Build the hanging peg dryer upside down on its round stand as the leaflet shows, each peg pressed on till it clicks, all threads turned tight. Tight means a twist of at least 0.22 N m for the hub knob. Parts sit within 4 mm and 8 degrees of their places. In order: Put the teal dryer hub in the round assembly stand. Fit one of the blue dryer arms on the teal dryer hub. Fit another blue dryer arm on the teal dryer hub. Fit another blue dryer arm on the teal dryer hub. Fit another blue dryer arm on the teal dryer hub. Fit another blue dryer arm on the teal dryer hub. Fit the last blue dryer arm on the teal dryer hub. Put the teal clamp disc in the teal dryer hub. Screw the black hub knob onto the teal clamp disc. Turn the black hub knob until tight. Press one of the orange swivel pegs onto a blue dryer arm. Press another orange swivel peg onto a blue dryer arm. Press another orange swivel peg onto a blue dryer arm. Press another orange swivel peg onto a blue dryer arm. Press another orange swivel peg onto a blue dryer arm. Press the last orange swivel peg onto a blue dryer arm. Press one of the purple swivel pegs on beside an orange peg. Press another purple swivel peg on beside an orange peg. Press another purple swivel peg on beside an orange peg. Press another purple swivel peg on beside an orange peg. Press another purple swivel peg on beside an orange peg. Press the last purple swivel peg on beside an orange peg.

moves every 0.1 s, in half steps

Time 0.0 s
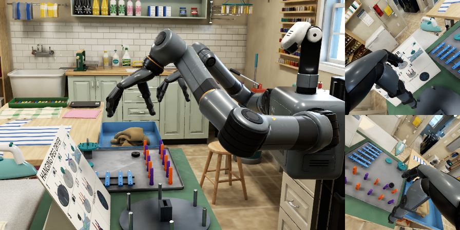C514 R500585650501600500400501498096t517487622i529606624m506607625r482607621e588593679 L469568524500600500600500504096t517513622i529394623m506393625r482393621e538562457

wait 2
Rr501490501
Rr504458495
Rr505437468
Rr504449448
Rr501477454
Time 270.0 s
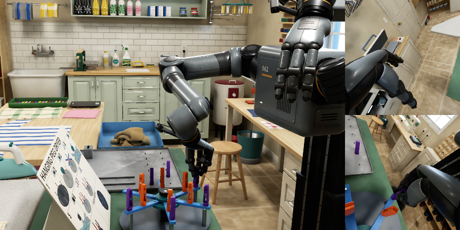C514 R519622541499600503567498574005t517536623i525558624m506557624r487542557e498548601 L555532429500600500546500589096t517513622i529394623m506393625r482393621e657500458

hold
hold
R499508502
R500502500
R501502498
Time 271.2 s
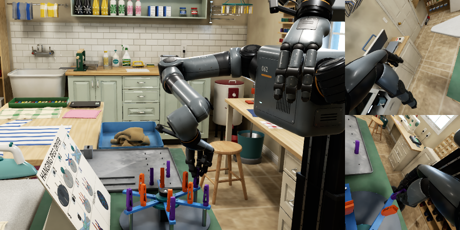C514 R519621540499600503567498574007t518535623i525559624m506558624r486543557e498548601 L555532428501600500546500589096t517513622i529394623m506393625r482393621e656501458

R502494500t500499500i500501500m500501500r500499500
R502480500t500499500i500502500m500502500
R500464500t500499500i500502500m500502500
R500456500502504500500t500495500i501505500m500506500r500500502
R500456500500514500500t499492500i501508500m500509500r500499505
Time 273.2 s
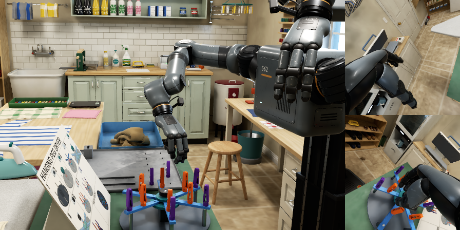C514 R502609539502600500540499409027t517525623i525568624m506569625r487540566e512535641 L555532428501600500546500589096t517513622i529394623m506393625r482393621e656500458

R474504502500572502500
R472504503500572502500
R472504505500572502500
R472506505499572502500
R468506505499574502500
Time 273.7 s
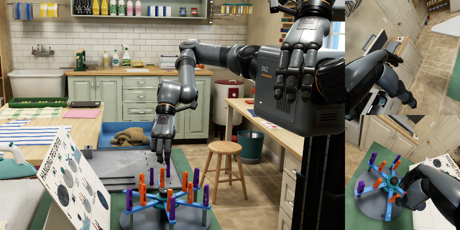C514 R494610540501600499473500404027t517525623i525568624m506569625r487540566e518534648 L555532428501600500546500589096t517513622i529394623m506393625r482393621e656500458

R465508510499572502500
R464510513500574502500
R461512519500574502500
R461516528500574502500e497528497
R464522546502574501500
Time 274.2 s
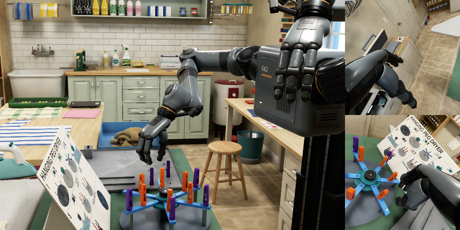C514 R484613546500600499418500443027t517525623i525568624m506569625r487540566e519544649 L555532428501600500546500589096t517513622i529394623m506393625r482393621e657500458

R467526561502570501500
R478534588502562501500
R491542607502550501500
R502546613502532501500
R510548602502514500500
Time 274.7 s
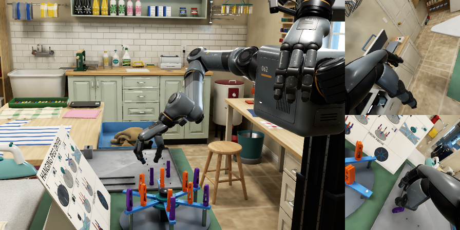C514 R481623572499600500401500485027t517525623i525568624m506569625r487540566e528544656 L555532429501600500546500589096t517513622i529394623m506393625r482393621e657500458

R510546576
R507542548
R504526524
hold
hold
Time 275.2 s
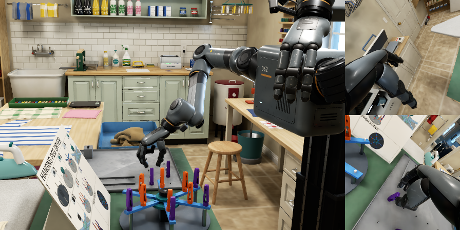C514 R482630581500600501401500485027t517525623i525568624m506569625r487540566e534541661 L555532428501600500546500589096t517513622i529394623m506393625r482393621e656500458

hold
R500508500t500503500i500498500m500497500
R498518500i500499500m500499500
R496534501t501512497i500495499m500495498r500500498e490522492
R498544499t500501500i500499500m500499500r500500501e490524494
